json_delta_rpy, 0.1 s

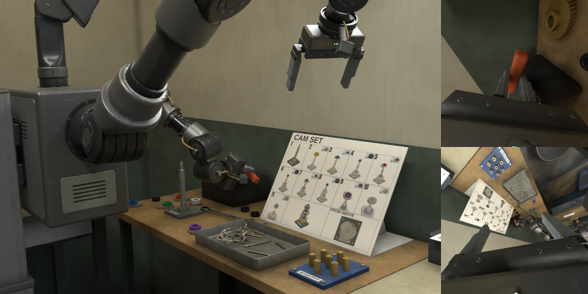R 445 -429 453, 21 53 -82, -93 37 0, 110. L 746 169 121, 95 22 -23, -30 36 -89, 21. Base. Camera -329 -1144 502, 58 80 -17, 80 -59 -3

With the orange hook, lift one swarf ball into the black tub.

{"left": {"position": {"x": -1.4, "y": 2.1, "z": 2.8}, "rotation": {"roll": 1.2, "pitch": -0.2, "yaw": -0.5}, "grip": 0.00}}
